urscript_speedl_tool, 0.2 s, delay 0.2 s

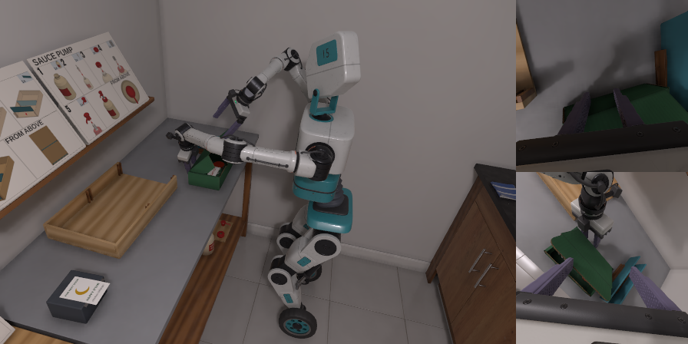R -113 707 1388, -55 83 12, -38 -38 85, 120. L -244 925 1363, 3 93 37, 22 -37 90, 50. Base. Camera 972, 5 56 83, 100 -8 0

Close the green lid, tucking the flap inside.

speedl(in_tool([-0.067, -0.057, 0.005, -0.24, 0.27, 0.01]), a=5) # right
rq_move(15) # right
speedl(in_tool([-0.001, -0.003, -0.003, 0.00, 0.00, 0.00]), a=5) # left
rq_move(156) # left
set_base([0.000, 0.000, 0.00])
